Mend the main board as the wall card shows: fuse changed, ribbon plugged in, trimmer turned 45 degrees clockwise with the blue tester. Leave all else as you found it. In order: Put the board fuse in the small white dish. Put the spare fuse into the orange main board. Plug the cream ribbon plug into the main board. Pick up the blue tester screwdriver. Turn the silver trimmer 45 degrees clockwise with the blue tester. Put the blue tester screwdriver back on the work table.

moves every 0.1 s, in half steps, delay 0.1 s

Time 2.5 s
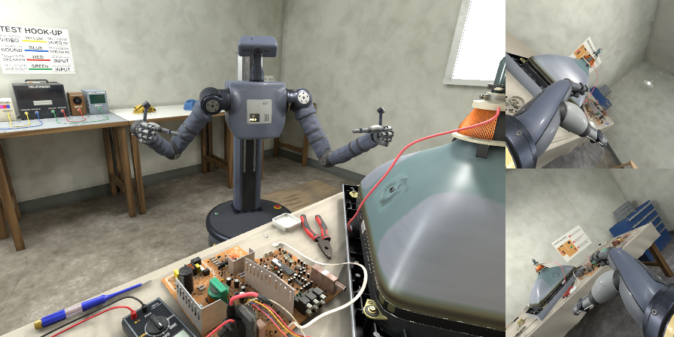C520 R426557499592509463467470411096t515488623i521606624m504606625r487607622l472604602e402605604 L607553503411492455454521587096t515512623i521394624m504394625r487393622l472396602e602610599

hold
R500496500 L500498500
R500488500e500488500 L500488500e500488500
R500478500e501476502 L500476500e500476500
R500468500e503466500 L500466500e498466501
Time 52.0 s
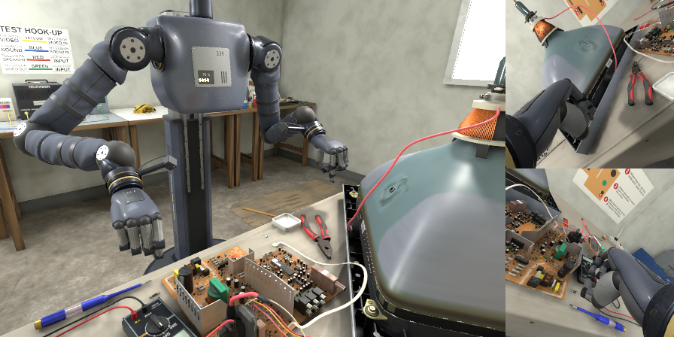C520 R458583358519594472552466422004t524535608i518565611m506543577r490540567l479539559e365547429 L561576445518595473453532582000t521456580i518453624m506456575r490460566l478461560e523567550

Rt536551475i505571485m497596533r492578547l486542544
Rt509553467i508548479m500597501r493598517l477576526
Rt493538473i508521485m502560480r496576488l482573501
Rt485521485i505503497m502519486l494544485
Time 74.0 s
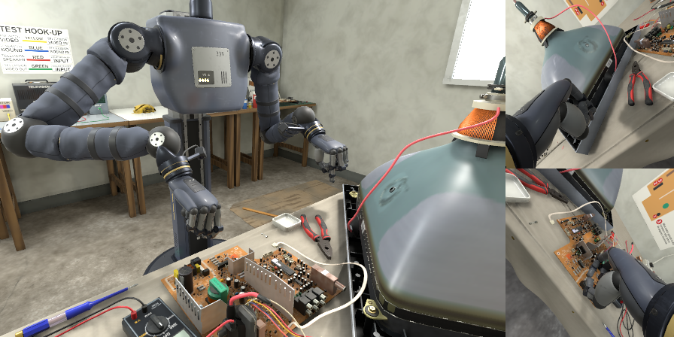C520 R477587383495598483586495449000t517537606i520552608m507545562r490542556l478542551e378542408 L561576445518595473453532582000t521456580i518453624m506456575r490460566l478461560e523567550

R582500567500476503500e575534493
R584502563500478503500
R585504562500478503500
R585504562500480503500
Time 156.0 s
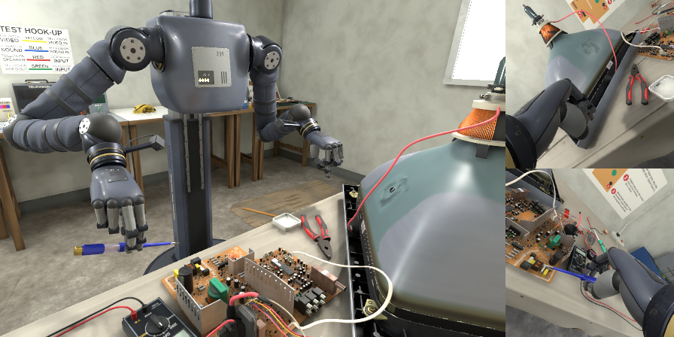C520 R447576358506598481557481420011t514536623i524561626m506564624r490543556l478542551e361542427 L558574448518594471452534581000t521456580i518453624m506456575r490460566l478461560e519567554

R447552477527514485500
R455548480523512486500
R467542486517508489500
R480536491511504494500
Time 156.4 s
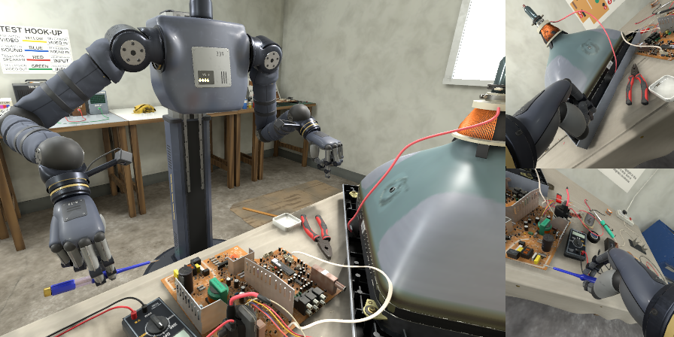C520 R436587353517599500548491412011t514536623i524561626m506564624r490543556l478542551e357538429 L558574448518594471452534581000t521456580i518453624m506456575r490460566l478461560e519567554

R490534498506502498500
R497532500
R500530500
R500526500
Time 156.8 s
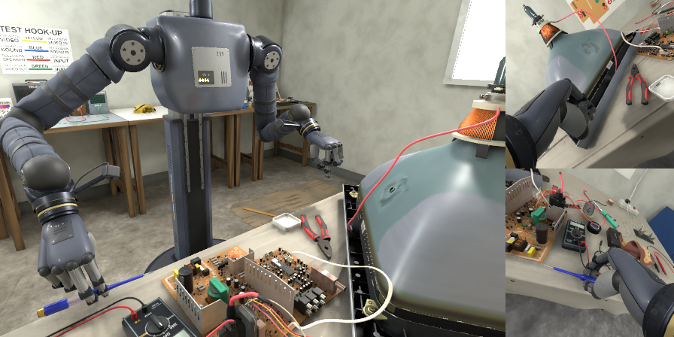C520 R433595352520598505545495411011t514536623i524561626m506564624r490543556l478542551e357539429 L558574448518594471452534581000t521456580i518453624m506456575r490460566l478461560e519567554

R500516500
hold
hold
Rt501506498i500497499m500497499
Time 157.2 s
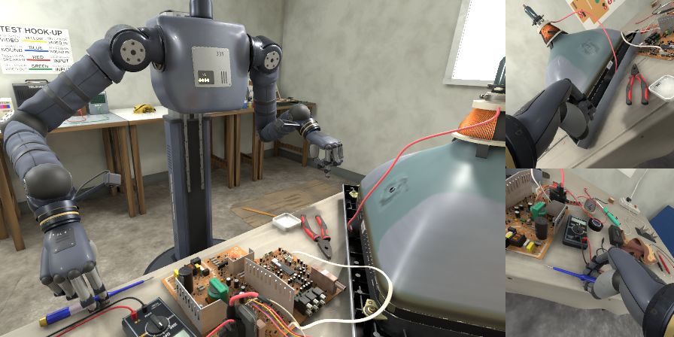C520 R433598352520598504546494411011t513536623i524561626m506564624r490543556l478542551e358540429 L558574448518594471452534581000t521456580i518453624m506456575r490460566l478461560e519567554

Rt501500500i500499500m500499500
Rt500498500i500502500m500502500
Rt500498500i500503500m500503500
Rt500497500i500504500m500505500
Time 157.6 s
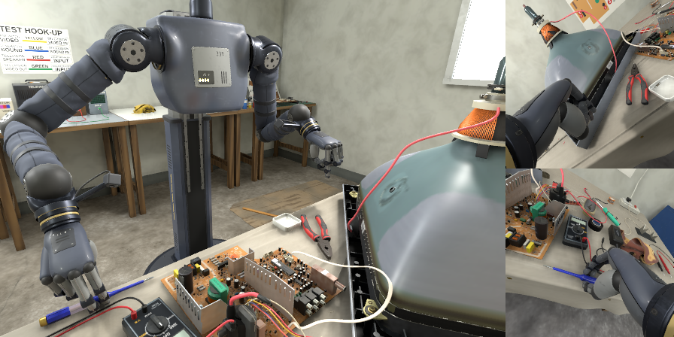C520 R433598352520598504545495411014t513534624i524562626m506565624r490543556l478542551e358540429 L558574448518594471452534581000t521456580i518453624m506456575r490460566l478461560e519567554

Rt500497500i500504500
Rt500496500m500499500
Rm500497500
Rt500496500
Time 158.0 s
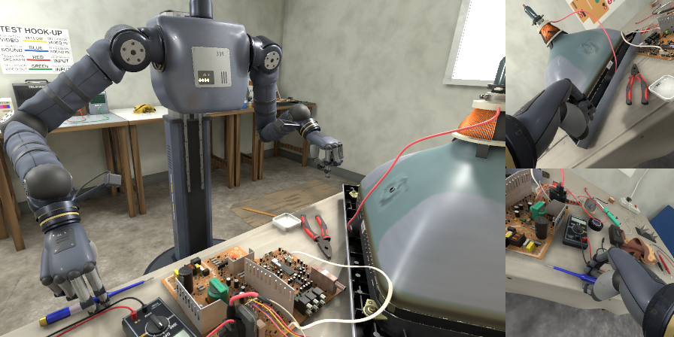C520 R433598352520598504545495411020t514532623i524566626m506568624r490543556l478542551e358540429 L558574448518594471452534581000t521456580i518453624m506456575r490460566l478461560e519567554

Rm500498500
Rt500498501m500498500
hold
hold
R500486500
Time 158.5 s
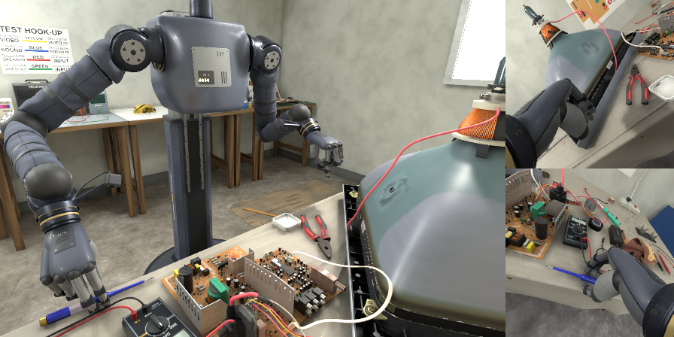C520 R433598352520598504545495411020t513530623i524567626m506565624r490543556l478542551e358540429 L558574448518594471452534581000t521456580i518453624m506456575r490460566l478461560e519567554

R498466501m500501500
R497444503496498498500t500498500i500501500r500499502l500499501
R496428508493494498500t501498500m500502501r500496504l501498505
R490418516487490500500m500502501r500499505l500499504
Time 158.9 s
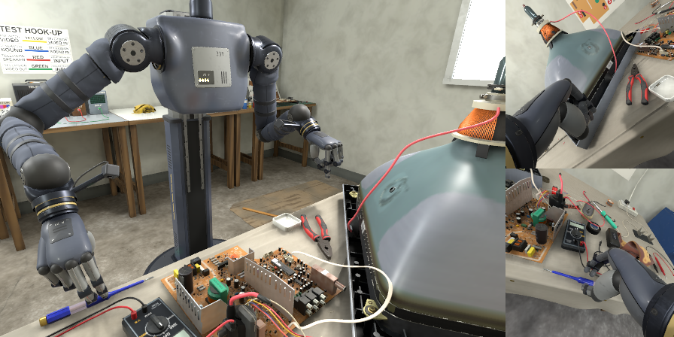C520 R433592352521598504546494411022t513529624i524567626m506565624r490543556l478542551e356537429 L558574448518594471452534581000t521456580i518453624m506456575r490460566l478461560e519567554

R485416523480486501500t501498501r500499503l501498504
R485422523479486499500r500501505l500499504
R487430521482488500500t501499500l501499504
R490448516487490500500
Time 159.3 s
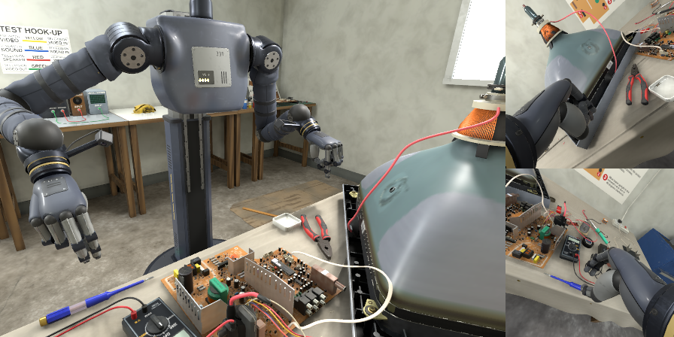C520 R430574356521598493553482417026t514527625i524567626m507567625r490541561l479539556e348528434 L558574448518594471452534581000t521456580i518453624m506456575r490460566l478461560e519567554

R493466511490492500500r500500502
R495484504l500500501
R498496501r500499501
R500500500r500499501
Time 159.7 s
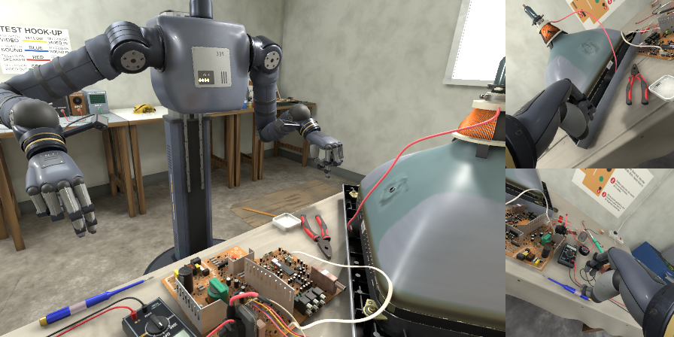C520 R429566358521597486558476422026t515526624i524567626m507567625r490541565l479539559e345525438 L558574448518594471452534581000t521456580i518453624m506456575r490460566l478461560e519567554

hold
hold
hold
hold
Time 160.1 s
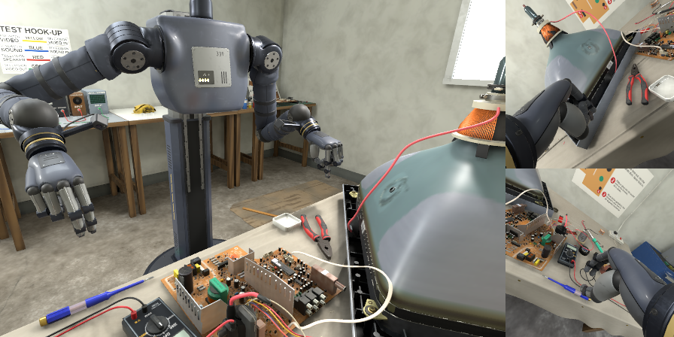C520 R429566358521597486558476422026t515526624i524567626m507567625r490540566l479539559e345525438 L558574448518594471452534581000t521456580i518453624m506456575r490460566l478461560e519567554

hold
hold
hold
hold
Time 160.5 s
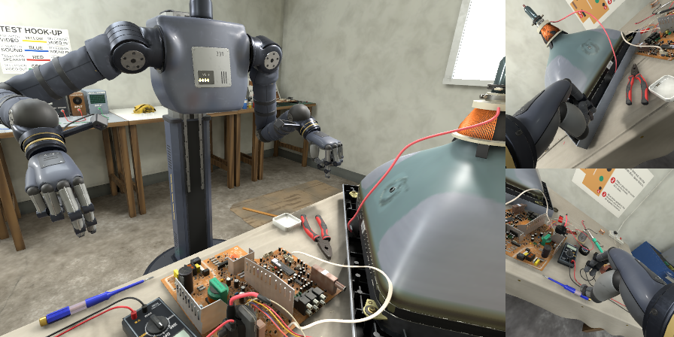C520 R429566358521597486558476422026t515526624i524567626m507567625r490540566l479539559e345525438 L558574448518594471452534581000t521456580i518453624m506456575r490460566l478461560e519567554

done
